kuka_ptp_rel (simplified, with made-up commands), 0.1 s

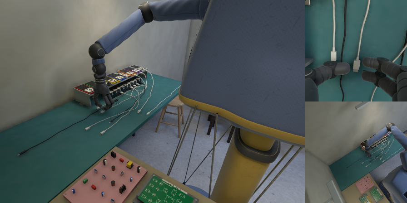R joints 86 17 -117 94 -60 -5 -13, 710 10 33, -2 4 -100, -100 1 2, 23, tips 0 -23 159, 15 22 160, -15 22 160. Torso joints 847. Base. Camera -7 686 629, 40 -77 -49, -87 -49 5

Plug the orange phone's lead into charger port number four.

PTP_REL {A1 -0.16, A2 -0.05, A3 -0.05, A4 -0.11, A5 0.08, A6 -0.10, A7 -0.06}
